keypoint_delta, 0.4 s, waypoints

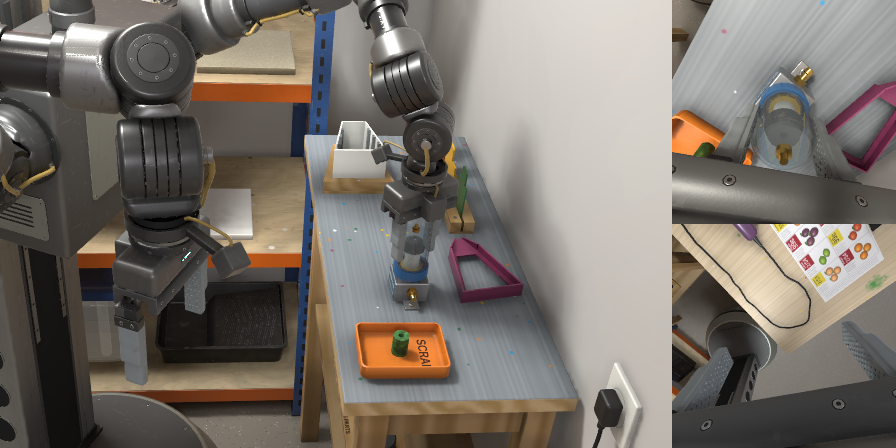R -129 634 732, 0 100 0, -35 0 -94, 110. L 179 839 1207, 0 100 0, 85 0 53, 51. Base. Camera 926, 4 55 83, 100 -7 0

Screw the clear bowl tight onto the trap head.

R501500500 L500502500496500438505500562 B500500500
